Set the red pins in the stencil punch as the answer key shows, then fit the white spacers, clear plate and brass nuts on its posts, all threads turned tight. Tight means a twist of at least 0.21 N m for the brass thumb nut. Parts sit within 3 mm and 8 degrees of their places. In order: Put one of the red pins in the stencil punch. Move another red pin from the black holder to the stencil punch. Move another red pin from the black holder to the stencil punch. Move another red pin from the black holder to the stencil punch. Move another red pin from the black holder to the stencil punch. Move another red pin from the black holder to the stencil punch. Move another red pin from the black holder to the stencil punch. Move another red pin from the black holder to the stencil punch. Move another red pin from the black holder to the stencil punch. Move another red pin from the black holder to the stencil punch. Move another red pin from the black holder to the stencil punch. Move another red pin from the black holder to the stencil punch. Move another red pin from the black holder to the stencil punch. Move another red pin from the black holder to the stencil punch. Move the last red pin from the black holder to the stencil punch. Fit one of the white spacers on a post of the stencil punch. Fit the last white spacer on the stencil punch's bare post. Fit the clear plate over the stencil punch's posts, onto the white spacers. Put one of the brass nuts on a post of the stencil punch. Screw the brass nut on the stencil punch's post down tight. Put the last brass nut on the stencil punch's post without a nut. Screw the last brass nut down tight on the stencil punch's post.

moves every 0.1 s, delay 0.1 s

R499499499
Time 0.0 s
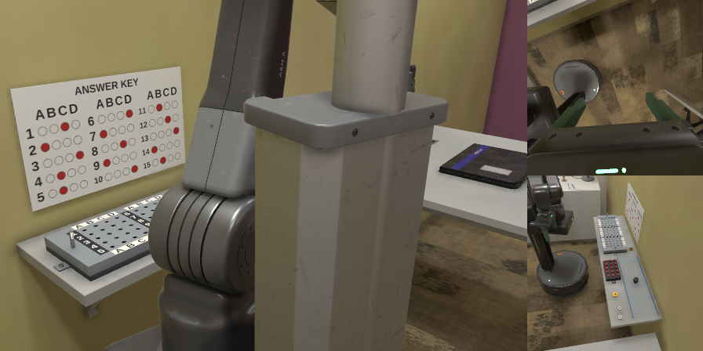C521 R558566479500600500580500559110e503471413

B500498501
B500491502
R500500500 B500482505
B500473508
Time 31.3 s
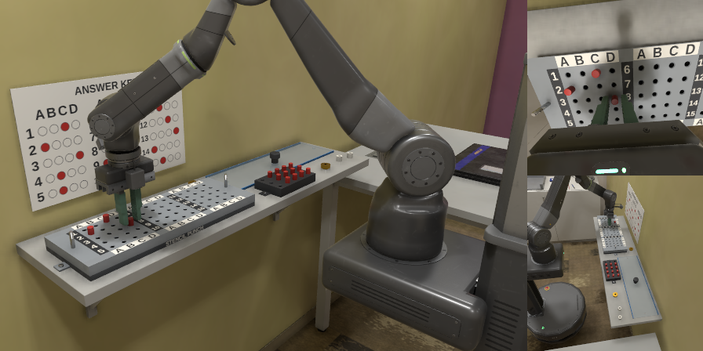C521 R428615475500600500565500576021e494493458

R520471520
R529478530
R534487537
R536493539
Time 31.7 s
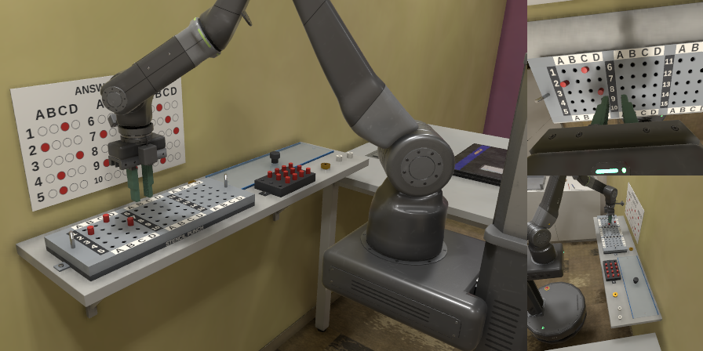C521 R436604483500600500565500576021e503485462

R537496540
R538498540
R538499540
R537499539
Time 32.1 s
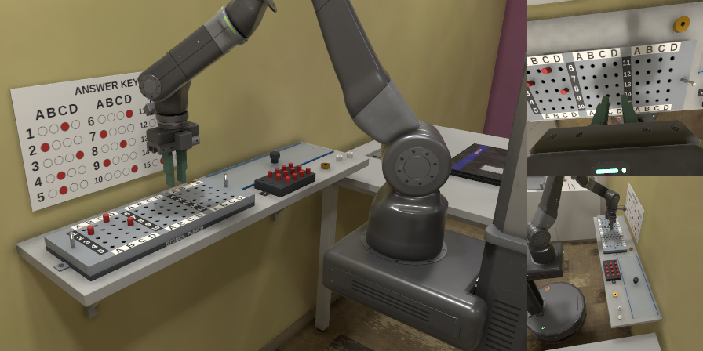C521 R451602500500600500565500576021e512480469

R537500539
R537499540
R537499540
R537500539
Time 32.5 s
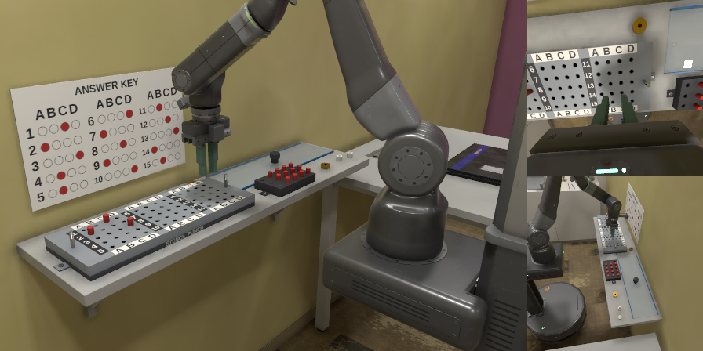C521 R467602516500600500565500576021e519477477

R537500539
R537501539
R537503539
R536506539
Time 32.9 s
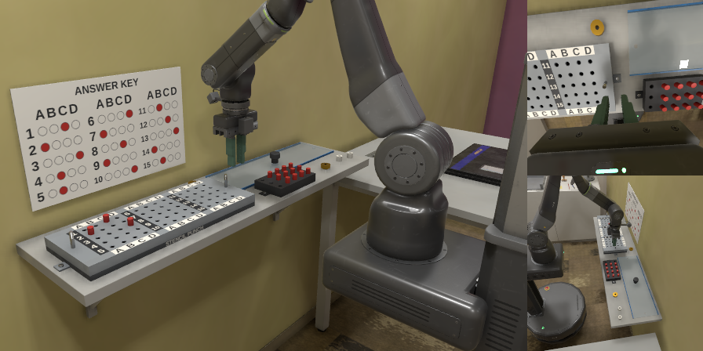C521 R483603533500600500565500576021e525476485

R535511537
R532515535
R526517528
R517515517
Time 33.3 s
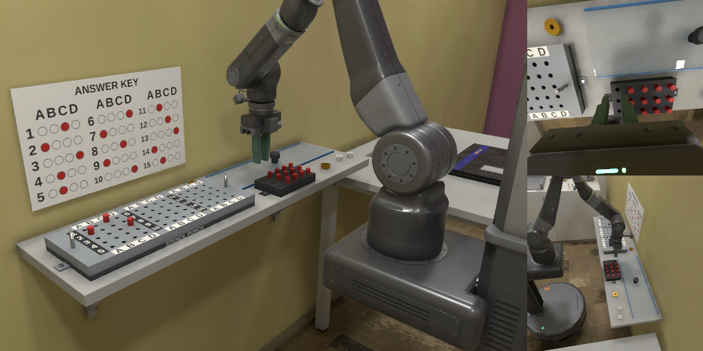C521 R498607549500600500565500576021e529479496

R509510508
R504504502
hold
hold
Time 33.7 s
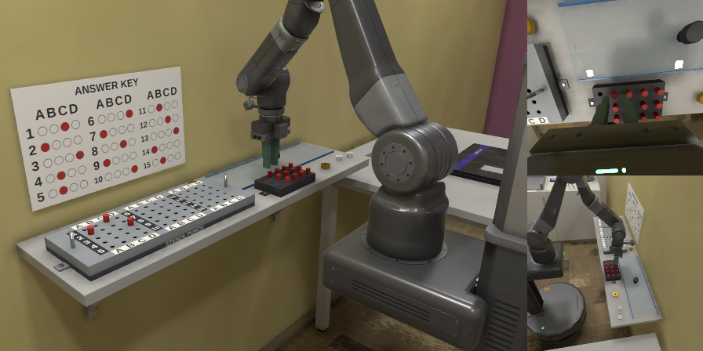C521 R503612554500600500565500576021e528481501

hold
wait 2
R500500498
hold
hold
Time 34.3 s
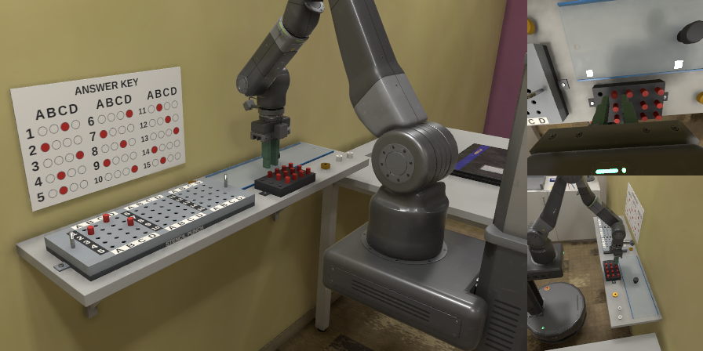C521 R503612554500600500565500576021e528481501

R500499499
hold
R500500499
R501507499
R501514499
R501515499
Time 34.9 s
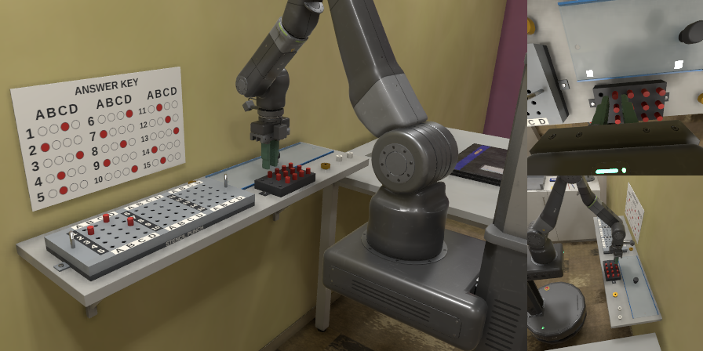C521 R502613553500600500565500576021e527482502

R500510499
R500505499
hold
hold
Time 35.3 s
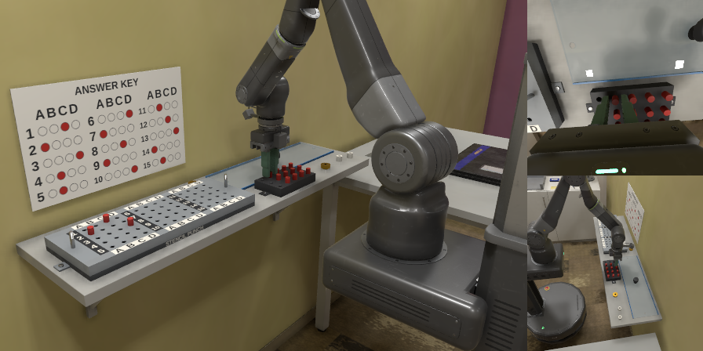C521 R502618553500600500565500576021e525484504

R501499499500500500486
hold
hold
hold
R500498500
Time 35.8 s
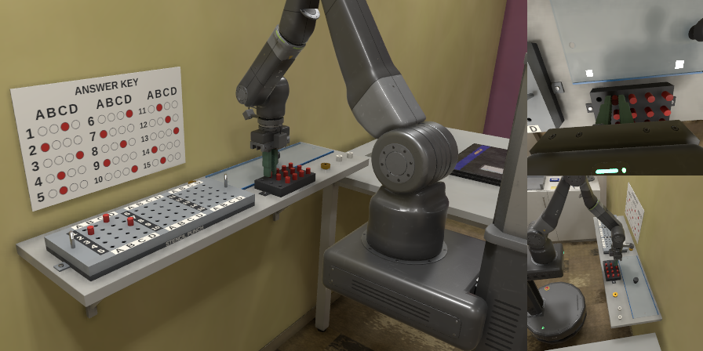C521 R503618553500600500565500576012e525484504

R500491500
R500482499500500500495
R499472497
R496468493
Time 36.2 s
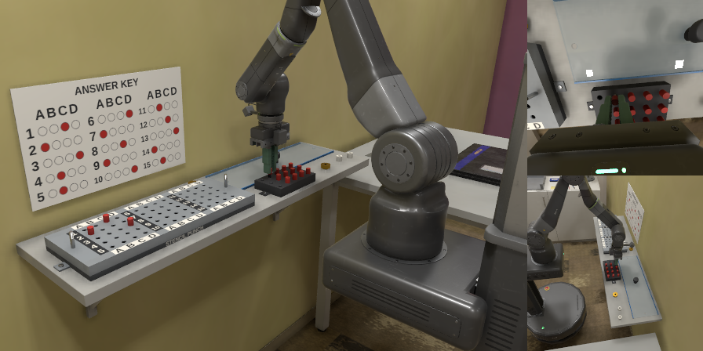C521 R502615553500600500565500576011e527483502

R487474482
R477484469
R469492460
R466496457
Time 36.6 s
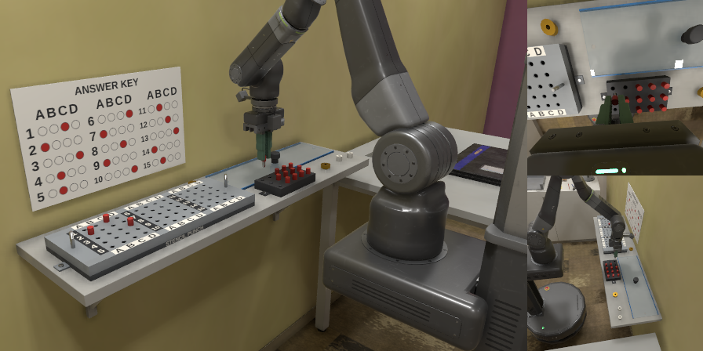C521 R497604546500600500565500576011e529477493

R465499456
R466500456
R466500456
R466500456
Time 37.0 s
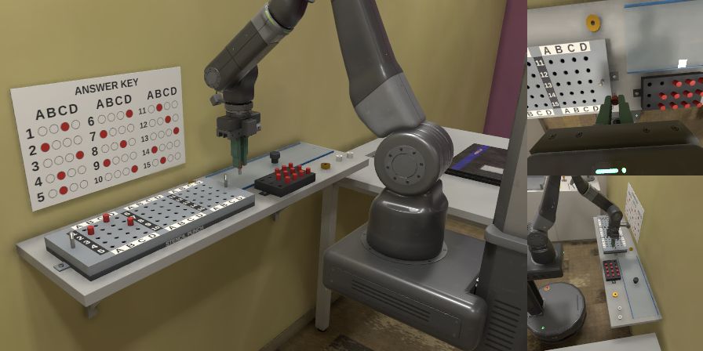C521 R481604528501600500565499576011e524476483

R466500456
R466499456
R465499456
R466499456
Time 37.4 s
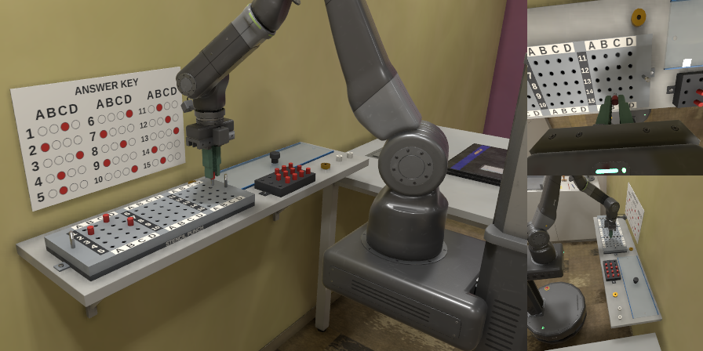C521 R466604510501600500565499576011e518477474

R466500456
R466500456
R466499456
R466499457
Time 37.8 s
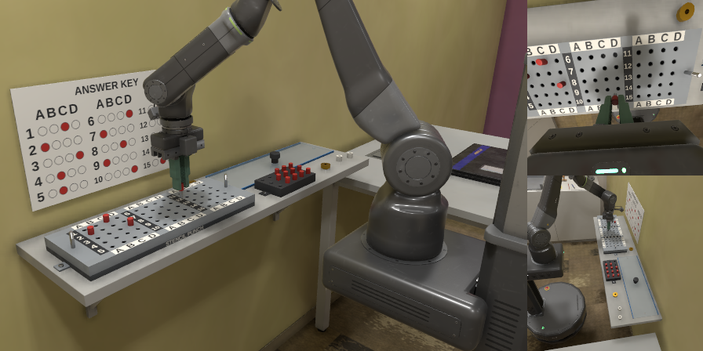C521 R450604492501600500565499576011e511480466

R466500457
R467503457
R468507458
R470510462
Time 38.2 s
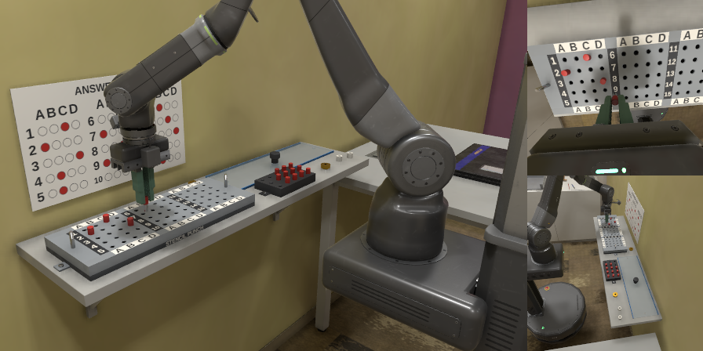C521 R435604473501600500565499576011e503485457

R479511473
R488510484
R496506493
hold
